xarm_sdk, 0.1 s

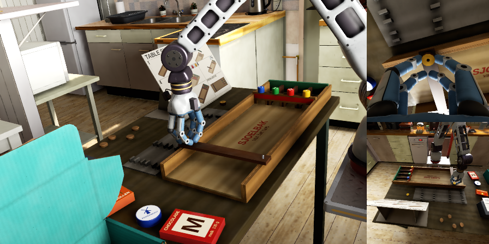R 791 194 84, -1 0 -100, -24 -97 0, 21, tips 18 -17 147, 18 19 146, -18 9 143, -18 -9 143. Base. Camera 227 961 543, 55 -74 -39, -82 -55 -12
arm.set_servo_cartesian([790.9, 194.3, 83.6, 179.9, 0.5, -13.7])
arm.set_gripper_position(140)
arm.move_thumb(18.4, -17.3, 146.5)
arm.move_index(18.4, 19.5, 146.4)
arm.move_middle(-18.4, 8.6, 143.4)
arm.move_ring(-18.4, -9.5, 143.3)
base.move(0.0, 0.0, 0.0)

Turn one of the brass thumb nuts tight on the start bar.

arm.set_servo_cartesian([795.6, 202.8, 83.2, 179.7, 0.4, -44.2])
arm.set_gripper_position(36)
arm.move_thumb(18.4, -6.8, 142.6)
arm.move_index(17.4, 4.0, 140.9)
arm.move_middle(-18.4, 3.6, 141.5)
arm.move_ring(-18.4, -3.9, 141.4)
base.move(0.0, 0.1, 0.0)
